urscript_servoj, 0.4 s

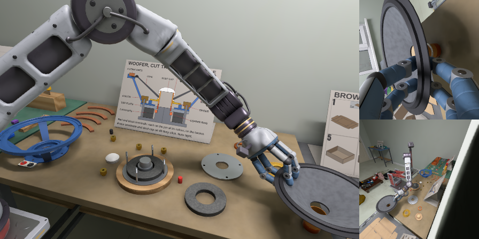R joints 51 46 86 -78 51 -61, 619 -682 110, -37 -75 -55, 22 51 -83, 0, tips 18 -5 146, 18 7 146, -18 6 146, -18 -7 146. Torso joints 330. Base. Camera 108 -517 488, 87 21 -45, 26 -96 5
servoj([0.8857, 0.8096, 1.5064, -1.3527, 0.8899, -1.0620])
rq_move(255)
set_thumb([0.018, -0.005, 0.146])
set_index([0.018, 0.007, 0.146])
set_middle([-0.018, 0.006, 0.146])
set_ring([-0.018, -0.007, 0.146])
set_torso([0.330])
set_base([0.000, 0.000, 0.0000])

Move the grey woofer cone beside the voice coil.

servoj([0.8807, 0.8208, 1.4956, -1.3496, 0.9050, -1.0765])
rq_move(254)
set_thumb([0.019, 0.020, 0.130])
set_index([0.018, -0.029, 0.121])
set_middle([-0.018, -0.030, 0.120])
set_ring([-0.018, 0.029, 0.121])
